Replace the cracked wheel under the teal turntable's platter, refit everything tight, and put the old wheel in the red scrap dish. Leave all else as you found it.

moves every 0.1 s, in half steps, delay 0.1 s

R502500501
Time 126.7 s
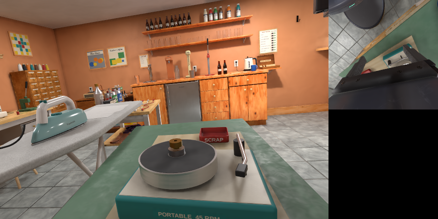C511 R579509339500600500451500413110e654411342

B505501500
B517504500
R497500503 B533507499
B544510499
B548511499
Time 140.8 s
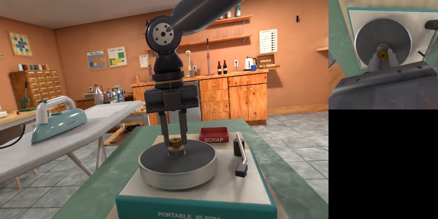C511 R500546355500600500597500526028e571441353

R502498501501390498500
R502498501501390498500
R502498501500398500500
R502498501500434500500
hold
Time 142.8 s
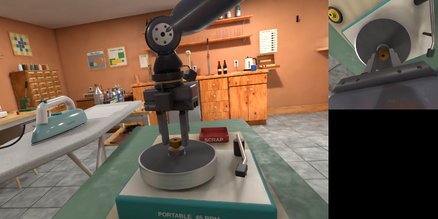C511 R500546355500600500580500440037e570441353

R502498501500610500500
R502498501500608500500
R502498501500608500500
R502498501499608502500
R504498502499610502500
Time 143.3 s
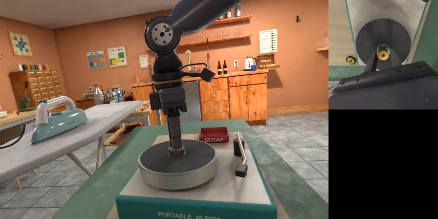C511 R500546355500600500489500401037e570441353

R504498502500608500500
R502498501500610500500
R503498499502610501500
R503498499502610501500
R502498501499610502500
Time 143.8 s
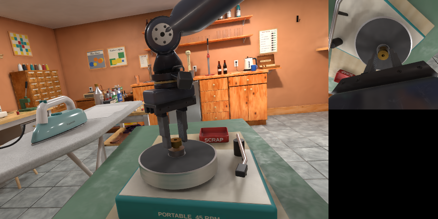C511 R500546355500600500409501459037e570441353

R503498503499608502500
R504498502499608502500
R502498501500604500481
R502498501500566500500
R502498501500516500500
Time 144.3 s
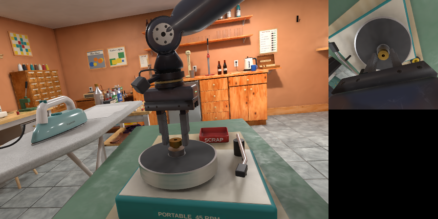C511 R500546355500600500415500553030e570441353

R502498501500458500500
R502498501500412500500
R502498501500392500500
R502498501500390500500
R502498501500390500500
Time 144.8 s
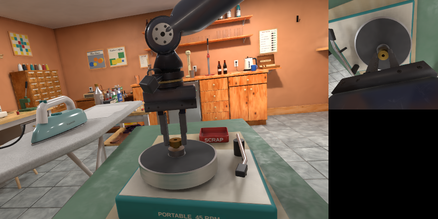C511 R500546355500600500400500494029e570441353

R502498501500392500500
R502498501500392500500
R502498501500390500500
R502498501500388500500
R502498501501390498500
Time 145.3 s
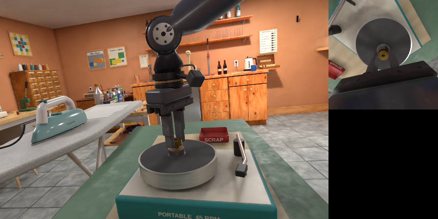C511 R500546355500600500455500411029e571441353

R502498501501392498500
R502498501500390500500
R502498501500392500500
R502498501500392500500
R502498501500390500500
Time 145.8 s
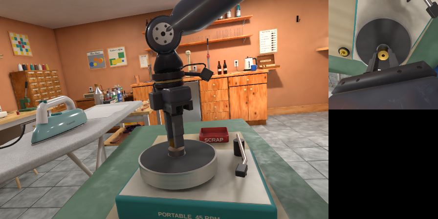C511 R500546355500600500555500416029e571441353

R502498501501390498500
R502498501501388498500
R502498501500390500500
R502498501498390499500
R502498501500390500500
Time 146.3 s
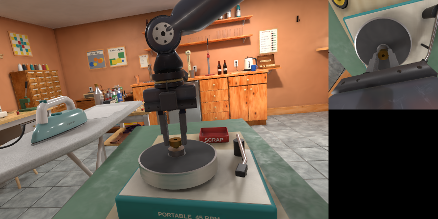C511 R500546355500600500600500506029e571441353

R502498501500390500500
R502498501501390498500
R502498501500392500500
R502498501500396500500
R502498501500436500500
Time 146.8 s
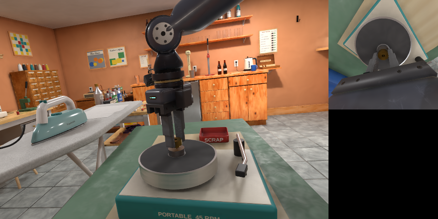C511 R500546355500600500546500589029e571441353

R502498501500480500500
hold
hold
R502498501500502500510
R502498501500510500508
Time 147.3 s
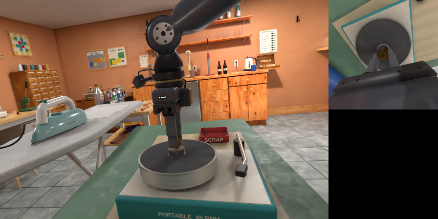C511 R500546355500600500529500596030e571441353

R502498501500548500500
R504500502500588500500
R504500502500606500500
R504498502500608500500
R504498502500608500500
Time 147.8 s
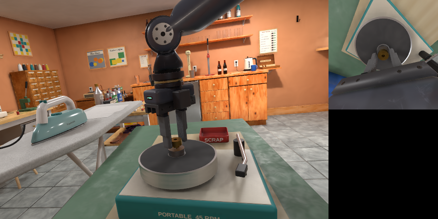C511 R500546355500600500587500548037e571441353

R502498501500610500500
R502498501500608500500
R503498499502610501500
R504498500502608501500
R504498502499608502500
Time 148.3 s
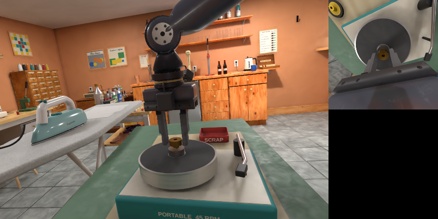C511 R500546355500600500586500450037e571441353

R501498503499610502500
R502498501500610500500
R503498499500608500500
R502498501499606502500
R504498502499608502500
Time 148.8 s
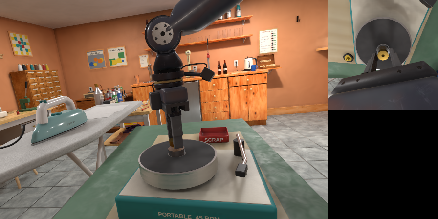C511 R500546355500600500499500400037e571441353

R504498502500608500500
R502498501500608500500
R502498501500610500500
R502498501499610502500
R502498501499610502500
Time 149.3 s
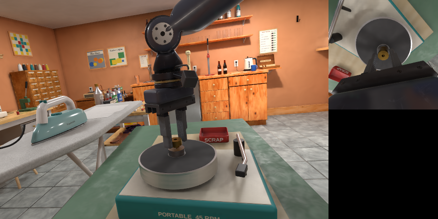C511 R500546355500600500414500450037e571441353

R504498502500610500500
R504498502500610500500
R502498501502608501500
R502498501502602501481
R502498501499564502500
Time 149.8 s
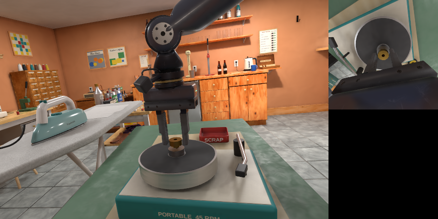C511 R500546355500600500412500547033e571441353

R502498501499518502500
R504498502500458500500
R504498502500412500500
R504498502500392500500
R504498502500390500500
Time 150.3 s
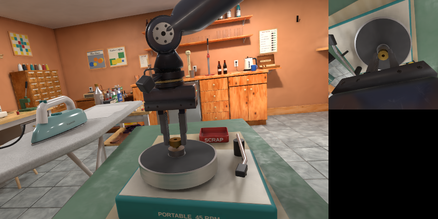C511 R500546355500600500400500506028e571441353

R504498502500390500500
R504498502501390498500
R504498502501390498500
R504498502501388498500
R502498501501390498500
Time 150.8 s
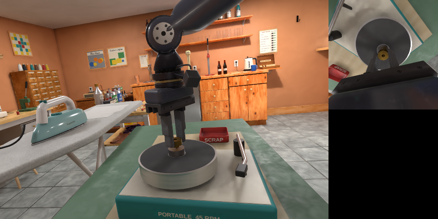C511 R500546355500600500445500416028e571441353

R502498501501390498500
R504498502501388498500
R504498502500390500500
R504498502500388500500
R502498501500390500500
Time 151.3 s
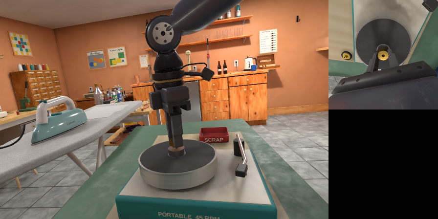C511 R500546355500600500546500411028e571441353

R502498501500392500500
R502498501500392500500
R504498502500388500500
R504498502500388500500
R504498502501388498500
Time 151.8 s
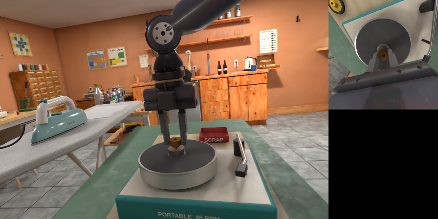C511 R500546355500600500600500495028e571441353

R504498502500390500500
R504498502500390500500
R504498502501390498500
R504498502500390500500
R504498502500398500500
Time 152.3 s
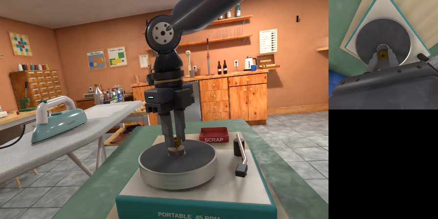C511 R500546355500600500554500584028e571441353

R504498502501438498500
R504498502500478500500
hold
hold
R504498502500502500510
